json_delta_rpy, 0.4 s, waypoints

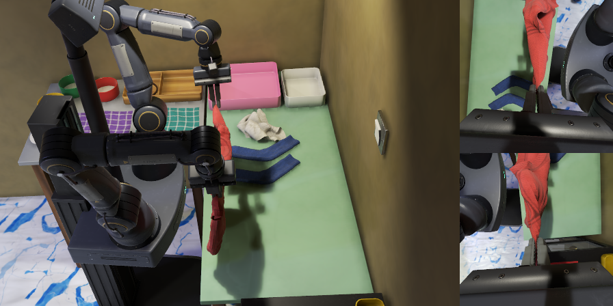R 343 -217 399, 1 25 -97, 99 12 4, 3. L 294 160 394, 8 -25 -97, -99 -16 -4, 3. Base. Camera 527 -1093 1368, -12 72 -68, 99 11 -6

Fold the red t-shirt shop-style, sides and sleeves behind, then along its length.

{"right": {"position": {"x": -3.5, "y": -1.3, "z": 2.2}, "rotation": {"roll": 0.0, "pitch": 0.1, "yaw": 0.5}, "grip": 0.00}, "left": {"position": {"x": -3.2, "y": 0.0, "z": 2.6}, "rotation": {"roll": 0.2, "pitch": 0.2, "yaw": -1.1}, "grip": 0.00}}
